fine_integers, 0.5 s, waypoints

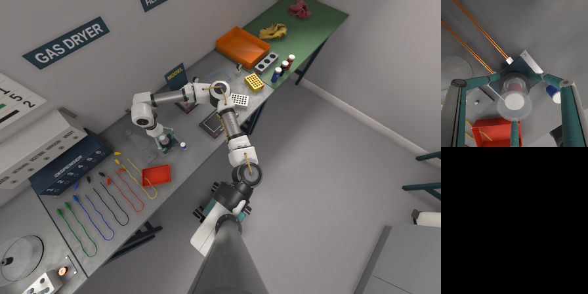R 549 -139 57, 0 0 -100, -98 -19 0, 76, tips 0 -45 200, 38 22 199, -38 22 200. Camera 65 -52 893, 21 -29 -93, -81 -59 0
54876,-13944,5687,-24225,19974,29,7565,0,-4470,19982,3778,2168,19928,-3835,2243,19956

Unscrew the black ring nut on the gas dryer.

54860,-14007,5632,-7926,30381,47,7553,0,-4395,19888,3813,2178,19932,-3851,2285,19960
